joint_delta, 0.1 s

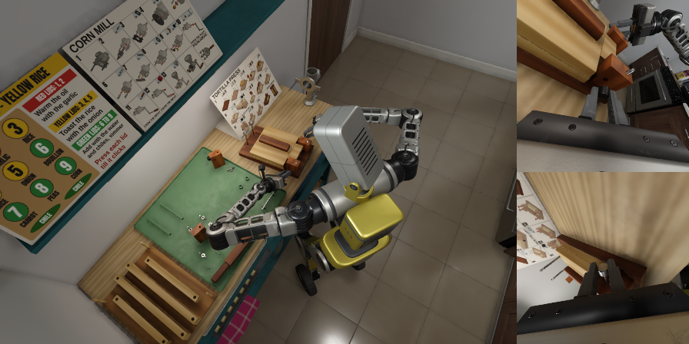R joints 71 50 -84 103 -88 37 -92, 500 -83 65, 32 68 -66, -56 -42 -71, 19. L joints 75 77 -110 130 -42 10 -45, 349 121 61, 32 -84 -43, -69 -52 50, 19. Torso joints 398. Base. Camera -257 428 1279, 48 -14 -87, -42 -90 -9

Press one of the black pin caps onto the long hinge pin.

R503492488534444491569481 L501500499500499500501481 B500500500
